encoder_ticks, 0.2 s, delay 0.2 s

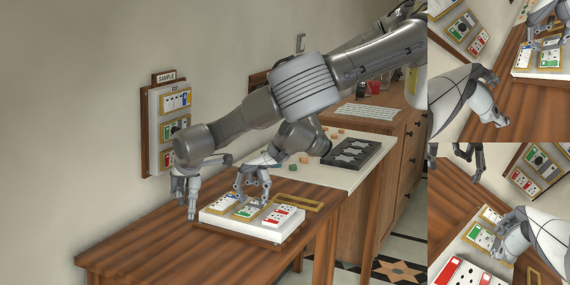R joints 60 12 -99 99 23 -94 126, 508 88 77, 0 0 -100, 97 -25 0, 41, tips 14 22 134, 26 79 135, 7 80 135, -11 43 71. L joints 57 59 -84 95 88 -26 -19, 641 249 100, 0 0 -100, -50 87 0, 83, tips 10 -1 134, 25 -101 136, 7 -100 136, -11 -44 71. Torso joints 871. Camera 269 1413 647, 25 -92 -29, -96 -26 2
2729,2187,923,3179,2314,975,3478,41,14,22,134,26,79,135,7,80,135,-11,43,71,2695,2723,1091,3129,3044,1752,1833,83,10,-1,134,25,-101,136,7,-100,136,-11,-44,71,871

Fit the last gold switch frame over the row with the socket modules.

2741,2279,900,3259,2274,1046,3411,48,13,19,134,26,83,135,7,83,135,-11,43,71,2691,2717,1081,3178,2960,1754,1907,84,11,-1,134,25,-101,136,7,-100,136,-11,-44,71,871
